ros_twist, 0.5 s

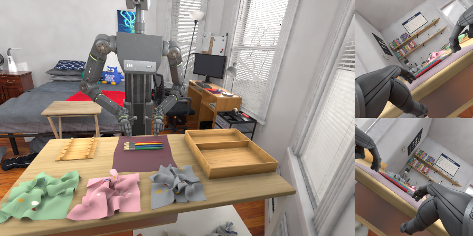R 323 -72 -2, 63 18 -75, 77 0 64, 60, tips 12 3 105, 20 76 105, 5 76 105, -8 34 55, -17 33 50. L 330 78 -1, 63 -17 -75, -76 0 -64, 60, tips 13 -3 105, 20 -76 106, 5 -75 105, -8 -34 56, -18 -32 50. Base. Camera 1273 -71 499, -89 26 -37, 25 96 8

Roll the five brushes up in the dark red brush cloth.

right_twist: {linear: {x: 0.000, y: 0.000, z: -0.021}, angular: {x: 0.00, y: 0.00, z: 0.00}}
right_gripper: {position: 0.060}
right_thumb: {thumb_x: 0.000, thumb_y: 0.000, thumb_z: 0.000}
right_index: {index_x: 0.000, index_y: 0.000, index_z: 0.000}
right_middle: {middle_x: 0.000, middle_y: 0.000, middle_z: 0.000}
right_ring: {ring_x: 0.000, ring_y: 0.000, ring_z: 0.000}
right_little: {little_x: 0.000, little_y: 0.000, little_z: 0.000}
left_twist: {linear: {x: 0.000, y: 0.000, z: -0.023}, angular: {x: 0.00, y: 0.00, z: 0.00}}
left_gripper: {position: 0.060}
left_thumb: {thumb_x: 0.000, thumb_y: 0.000, thumb_z: 0.000}
left_index: {index_x: 0.000, index_y: 0.000, index_z: 0.000}
left_middle: {middle_x: 0.000, middle_y: 0.000, middle_z: 0.000}
left_ring: {ring_x: 0.000, ring_y: 0.000, ring_z: 0.000}
left_little: {little_x: 0.000, little_y: 0.000, little_z: 0.000}
cmd_vel: {linear: {x: 0.000, y: 0.000}, angular: {z: 0.000}}
